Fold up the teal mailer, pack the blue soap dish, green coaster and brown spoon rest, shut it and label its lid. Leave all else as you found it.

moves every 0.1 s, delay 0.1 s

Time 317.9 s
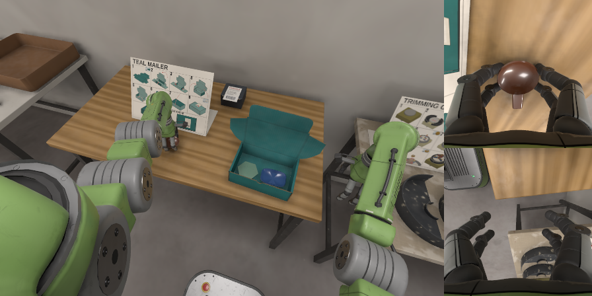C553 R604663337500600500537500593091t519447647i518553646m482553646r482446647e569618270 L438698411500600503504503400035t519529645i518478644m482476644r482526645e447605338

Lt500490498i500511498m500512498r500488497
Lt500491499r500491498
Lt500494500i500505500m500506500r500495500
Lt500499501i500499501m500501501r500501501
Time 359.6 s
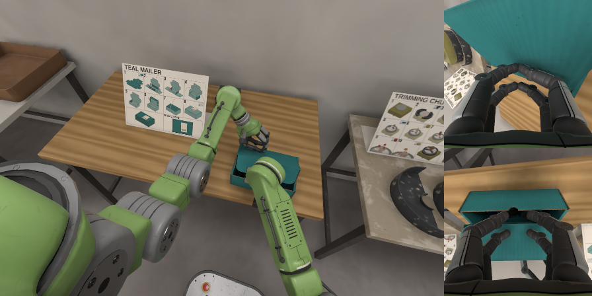C553 R533671347513589544404500529029t518477647i518523646m482523646r482477646e545632247 L538670384555582483421558523000t518506643i518496644m482495643r482506643e476619322

Lt500490494i500520488m500518489r500481489
Lt500497497i500510494m500509495r500491495
Lt500504500i500501500m500499500r500500501
Lt500506502i500496502m500496502r500504502
Lr500504502
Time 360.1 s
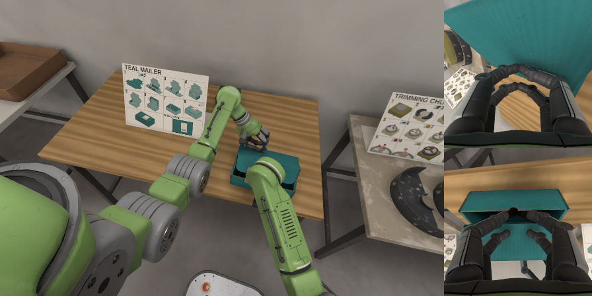C553 R533671348513589544404500529029t518477647i518523646m482523646r482477646e545632247 L538670384555582483422558523000t518508642i518496644m482493643r482507643e476619322

Lt500498500i500506497m500507497r500494497
Rm500501501 Lt500485492i500525483m500525484r500476484
Rr500499501 Lt500475484i500537470m500537471r500463471
Lt500480487i500530477m500530478r500469478
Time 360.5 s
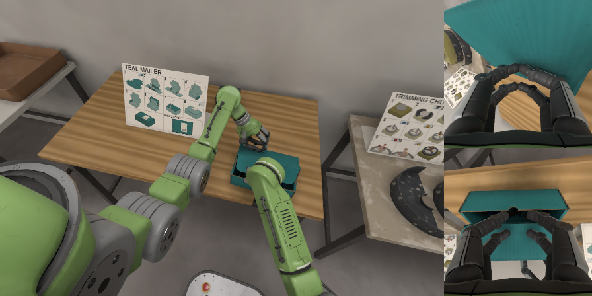C553 R533671348513589544404500529029t518477647i518523646m482523646r482477646e545632247 L538670384555582483421558523000t518507642i518497643m482495642r482505642e476619322

Lt500487492i500521485m500522486r500478486
Lt500494496i500513492m500513493r500487493
Lt500500501i500504499m500504499r500496499
Lt500506503i500496503m500495503r500505503
hold
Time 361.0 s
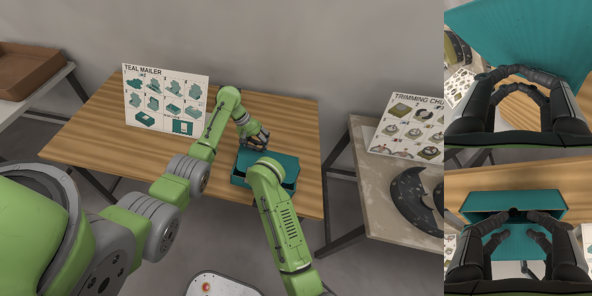C553 R533671348513589544404500529029t518477647i518523646m482523647r482477647e545632247 L538670384555582483422558523000t518508642i518496643m482495643r482506643e476619322

hold
Lt500491496i500517490m500517491r500483491
Rr500498500 Lt501479488i500533476m500533477r500467477
Lt501475484i500536470m500536471r500464471
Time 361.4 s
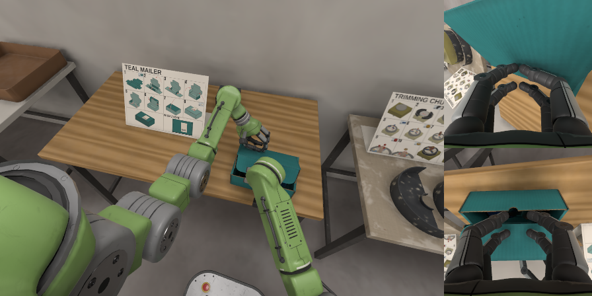C553 R533671347513589544404500529029t518477647i518523646m482523647r482477647e545632247 L538670384555582483421558523000t518507642i518496643m482495643r482506643e476619322

Rm500502500 Lt500482489i500528480m500527481r500473481
Lt500490494i500520488m500518489r500481489
Lt500496498i500511494m500509495r500490495
Lt500503501i500501500m500499500r500500501
Lt500506503i500496503m500495503r500505503
Rr500499501 Li500497502m500496502
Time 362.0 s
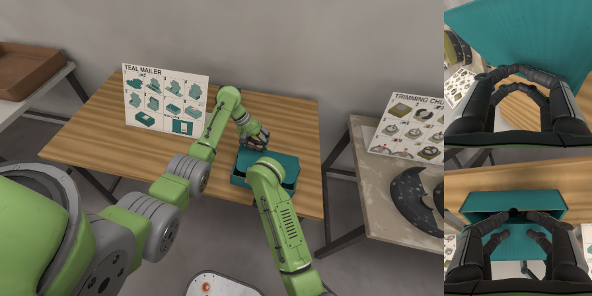C553 R533671347513589544404500529029t518477647i518523646m482523646r482477646e545632247 L538669384555582483422558523000t518508642i518495644m482493643r482506643e476619322

Lt500499499i500507496m500506497r500494497
Lt500485492i500526483m500525484r500475484
Lt500476484i500537469m500537471r500463471
Rm500501501 Lt500479487i500531475m500532477r500469477
